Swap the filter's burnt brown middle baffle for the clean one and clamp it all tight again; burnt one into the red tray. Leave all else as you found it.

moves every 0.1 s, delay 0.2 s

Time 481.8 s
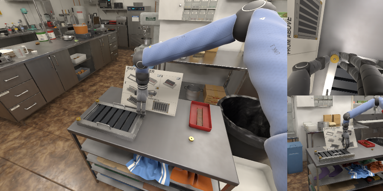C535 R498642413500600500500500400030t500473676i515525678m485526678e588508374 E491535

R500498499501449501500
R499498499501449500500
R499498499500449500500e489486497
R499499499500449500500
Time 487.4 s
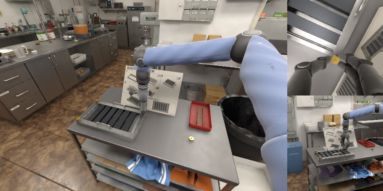C535 R499642413500600500498500600021t500476677i515519677m485519678e597531377 E491535

Rt500499500m500503500
R499499499
Ri500501500e499497500
Ri500501501e498491499
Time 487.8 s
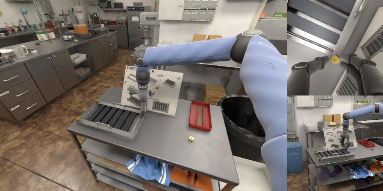C535 R499642413500600500498500600032t500471676i515525677m485526678e597531377 E491535

hold
Re497491499
R500494499e496485498
R499486499e497479496
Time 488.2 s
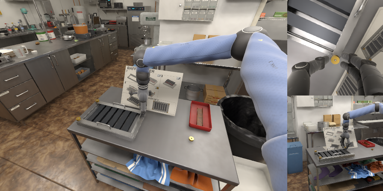C535 R499642413500600500498500600032t500472676i515527678m485527678e596527377 E491535

R502482497500497500500e502483495
R507482494500491500500
R515485488500481500500
R525491481500468500500
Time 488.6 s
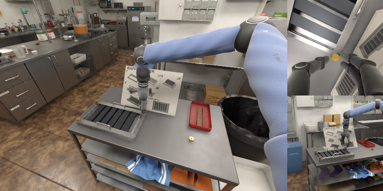C535 R501636413500600500492500600032t500472676i515527678m485527678e597520375 E491535

R533496476500458500500e534491485
R538499472500452500500e537491482
R540499470499450500500e539492480
R539499471499450500500e540493478
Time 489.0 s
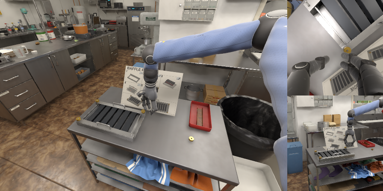C535 R513635404500600501440499580032t500472676i515527678m485527678e610515368 E491535

R538498472500451500500e537495478
R538499472500451500500e537497477
R537498472499451500500e537498476
R538499472499451499500e536500475
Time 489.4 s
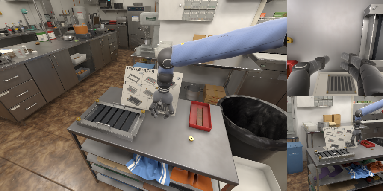C535 R530635392499600501402499520032t500472676i515527678m485527678e626512359 E491535

R537498472500452500500e537502473
R536498473500453500500e536503472
R535498473500454500500e535503471
R534500474500455499500
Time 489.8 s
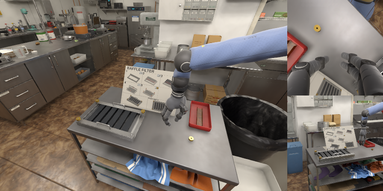C535 R544634382499600501408499460032t500472676i515527678m485527678e638512350 E491535

R534500475500456499500
R534501475500456500500
R529511478500462500500
R522523482500470499500
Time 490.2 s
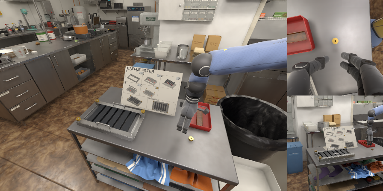C535 R560635371499600501459500409032t500472676i515527678m485527678e657516334 E491535

R513527489499481499500
R505522495500491499500
R501514498
R500507498
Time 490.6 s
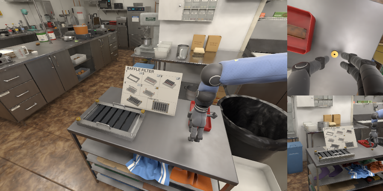C535 R567645366500600500488500401032t500472676i515527678m485527678e661523331 E491535

R500502499
hold
hold
hold
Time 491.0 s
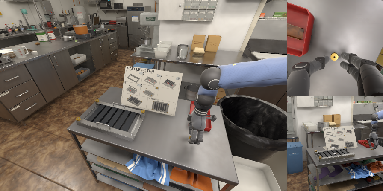C535 R567647366500600500488500401032t500472676i515527678m485527678e662524332 E491535

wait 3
R499503500
R499508502
R500510501
R500508500
R499504499500500500500
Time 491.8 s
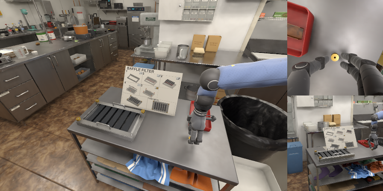C535 R567650367500600500488500401032t500472676i515527678m485527678e661526333 E491535

R499502499
hold
hold
Rt500504500i500495500m500496500
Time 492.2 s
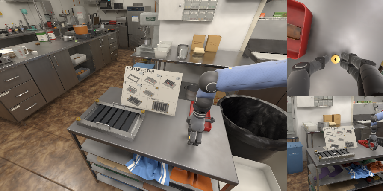C535 R567652367500600500488500401032t500472676i515527678m485527678e661527333 E491535

Ri500494500m500495500
Rt500505500
Rt500504500i500494500m500495500
Rt500504500i500494500m500495500
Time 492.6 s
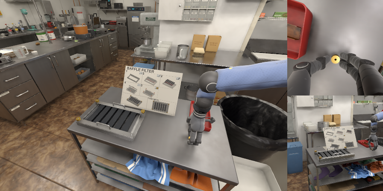C535 R567652367500600500488500401024t500475676i515522678m485523678e661527333 E491535

Rt500505500i500494500m500495500
Rt500499500i500499499m500495500
Rt500499500i500500499m500495500
Rm500499500
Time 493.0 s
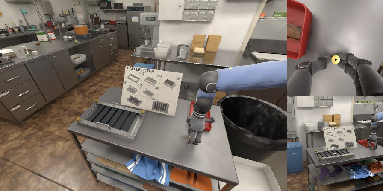C535 R567652367500600500488500401018t500478677i515519679m485518678e661527333 E491535

Rt500505499i500495499m500499499
Rt500508498i500492498m500497498
Rt500511496i500490497m500494497
Rt500510497m500494498
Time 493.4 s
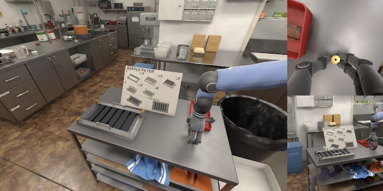C535 R567652367500600500488500401016t500479676i515518678m485516678e661527333 E491535

hold
hold
R499491499
R498483499
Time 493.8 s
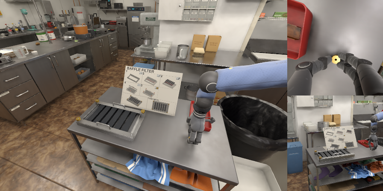C535 R567652367500600500488500401014t500480676i515518678m485516677e661527333 E491535

R497475499500498500500
R495472499500495500500e501487494
R488470499500488500500e496483499
R481472499500479500500e489482506
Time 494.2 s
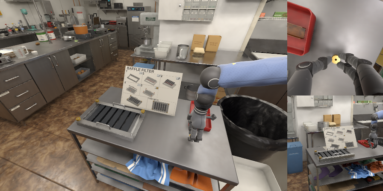C535 R566644367500600500491500400014t500480676i515518678m485516677e661523331 E491535

R470480499500467500500e480483516
R462488499500456500500e471484525
R456495499499450500500e464486531
R454497499500448501500e462487530
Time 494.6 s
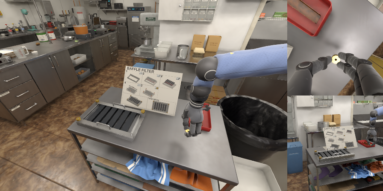C535 R555635367500600500536500407014t500480676i515518678m485516677e652515338 E491535

R454499499500447501500e461489529
R454498498500446501500e460490528
R454498498500446501500e459491526
R455498498500447501500e460492524
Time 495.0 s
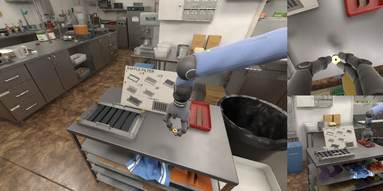C535 R536635367501600500591499458014t500480676i515518678m485516677e634508352 E491535

R454499498500447501500e459494523
R453499499500447501500e457494522
R454499499500447502500e458492517
R455498499500447502500e458492515
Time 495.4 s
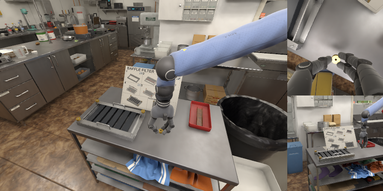C535 R517635367501600500594499533014t500480676i515518678m485516677e614504362 E491535

R455498499500447501500e457493514
R455498498500448501500e457495513
R460498499500454501500e463494509
R466499499500460501500
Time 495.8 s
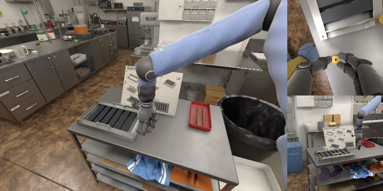C535 R501635366501600500553500585014t500480676i515518678m485516677e599500367 E491535

R476501499500471501500
R485501499500482501500
R492502499501491501500
R496503499
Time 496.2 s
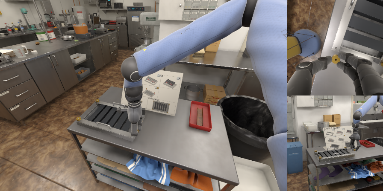C535 R488636366501600500503500600014t500480676i515518678m485516677e583498371 E491535

hold
hold
hold
hold
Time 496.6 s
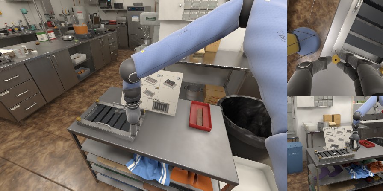C535 R487637366500600500500500600014t500480676i515518678m485516677e582499371 E491535

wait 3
R495500499500497500500
R490501499499494500500
R489502499499493500500
R491502499500494500500
R495503499
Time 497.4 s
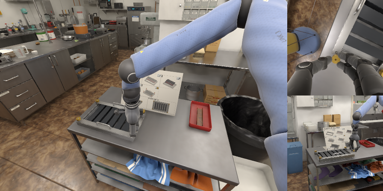C535 R485637367500600499494501600014t500480676i515518678m485516677e579499372 E491535

R498504499
R499506499
R499509499
R499510499
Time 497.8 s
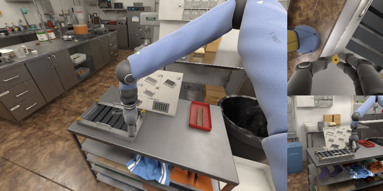C535 R483639367500600500490500600014t500480676i515517678m485515677e578500373 E491535

R500505499
hold
hold
R500501499500506500500e500500500
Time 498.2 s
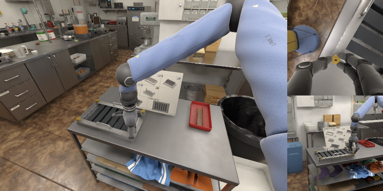C535 R483641366500600500490500600014t500480676i515517678m485515677e578502373 E491535

R500501499500515500500
R499501499500529499500
R500501499500541499500
R500501499500549499500
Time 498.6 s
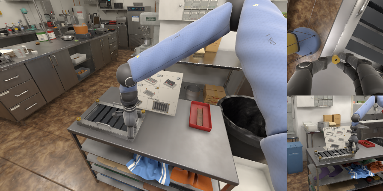C535 R483642367499600500505500600014t500480676i515517678m485515677e578503374 E491535

R500501499500551499500e506512504
R500501499500551499500
R501501499500550499500
R501501499500549499500e505511503
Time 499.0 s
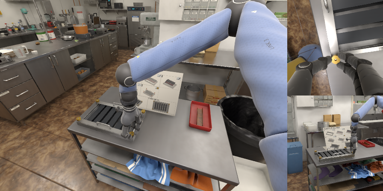C535 R483642367500600500560500580014t500480676i515517678m485515677e579506375 E491535

R501501498500549499500t500510496i500494498
R501501498500549499500
R501501498500550499500e505512503
R501501498500550499500
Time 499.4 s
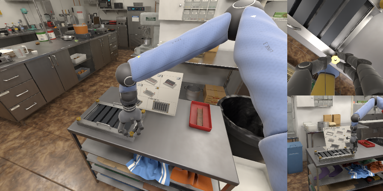C535 R483642367499600500599501513014t500479676i515516677m485514677e582511377 E491535

R501501498500550499500
R501501498500549499500e504511503
R501501497500549499500
R501501497500549499500
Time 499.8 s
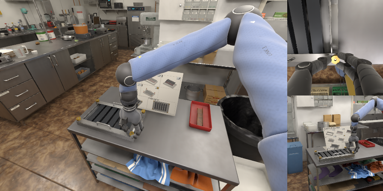C535 R483642367499600500583501445014t500479676i515516677m485514677e583515377 E491535

R501501497500550499500e502509502
R501501497500549499500
R501500497499549499500
R501501497499549499500e505513503
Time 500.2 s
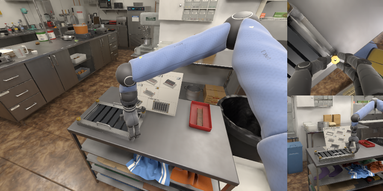C535 R483642367499600501527501404014t500478676i515515677m485514677e583518378 E491535

R501501496499550499500
R501500496500550499500i500496499m500497499e502509502
R500500496500549499500e502509502
R500500496500549499500e502509502
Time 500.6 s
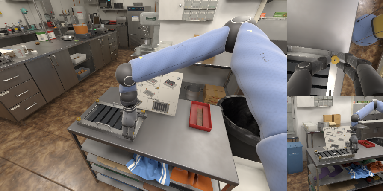C535 R483642367499600500458500409014t500478676i515515677m485514677e584522379 E491535

R500500496499550499500e503511502
R500500496499550500500e503511501
R500500496500549500500e503511501
R500500496500548499500e501508501
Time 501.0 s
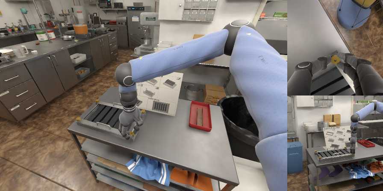C535 R483642367500600500409500458014t500479676i515515677m485515677e585525379 E491535

R499500496500547499500e498493499
R499500497500548500500e499490498
R499500497500549500500
R499500497499549500500m500494498e504508501
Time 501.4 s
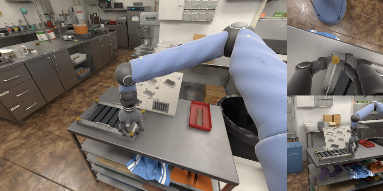C535 R483642367500600501403500526014t500480676i515516678m485516677e584523379 E491535

R499500497499549500500
R499500497500543499500
R499500498500526499500
hold
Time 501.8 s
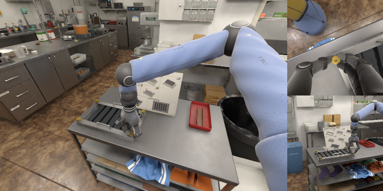C535 R483642367500600500436500577014t500480676i515516678m485516677e585525379 E491535

R499500498
hold
Rt500506498i500496499m500496499e501498499
R499499498500497500500t500501500i500499500m500499500e500492498
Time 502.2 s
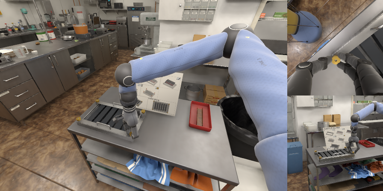C535 R483642367500600500455500589013t500480676i515517678m485516677e585527380 E491535

R499499498500490500500t500499500i500501500m500501500e498482496
R499499498499475500500t500498500i500502500m500502500e497480496
R499499498499461500500t500497500i500503500m500504500
R499499499500454500500t500495500i500507500m500507500e499491498
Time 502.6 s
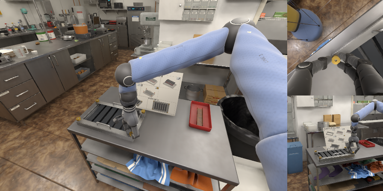C535 R483642367500600500441500580017t500479676i515518678m485517678e583520379 E491535

R500499499500452501500t500495500m500508500
R499498498500451501500t500497500m500507500e500492497
R499498499500451500500m500503500
R499498499500451500500
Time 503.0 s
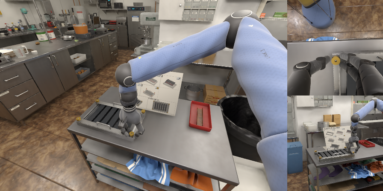C535 R483642366500600500403500525029t500473676i515525678m485525678e582516378 E491535

R499499499500451500500m500499500e499492498
R500499499500451501500
R500499499500451501500e498492497
R500499499500450500500
